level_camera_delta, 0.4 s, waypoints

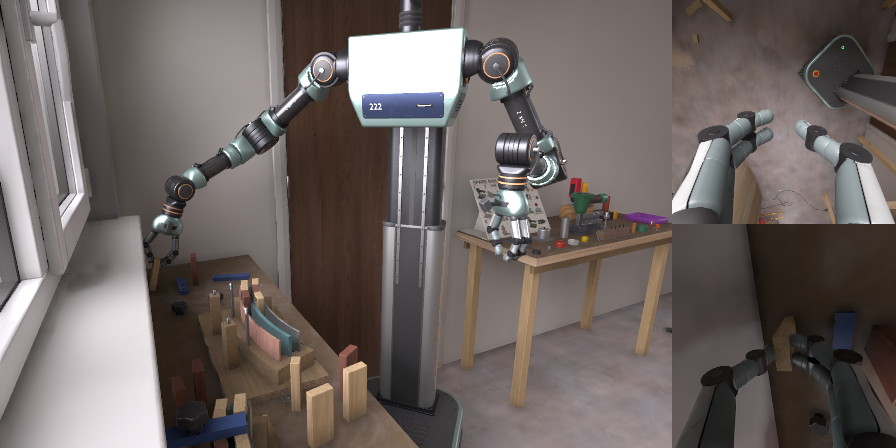R -559 426 1233, -34 93 -15, 84 37 39, 13, tips 0 -15 144, 12 14 147, -12 15 146. L 389 303 920, 0 100 0, -33 -1 94, 23, tips 0 21 145, 12 -19 146, -12 -19 146. Base. Camera 1320, 0 25 97, 100 1 0

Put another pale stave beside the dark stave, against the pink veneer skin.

R502493500500500500487t500515493i500486495m500487495 L500500500499500500501t500501500i500500500m500500500 B500500500
